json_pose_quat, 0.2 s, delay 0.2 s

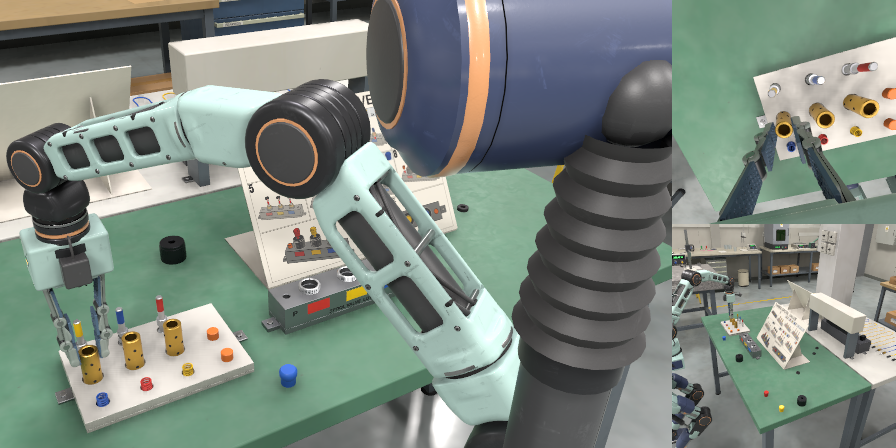R 525 315 76, 0 0 -100, 0 -100 0, 25. Base. Camera -265 410 695, 73 -46 -50, -52 -85 2
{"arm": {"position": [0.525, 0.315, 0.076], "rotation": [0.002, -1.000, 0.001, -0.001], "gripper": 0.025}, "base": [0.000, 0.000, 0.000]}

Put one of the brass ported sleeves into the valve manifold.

{"arm": {"position": [0.525, 0.304, 0.125], "rotation": [0.002, -1.000, 0.001, -0.002], "gripper": 0.002}}
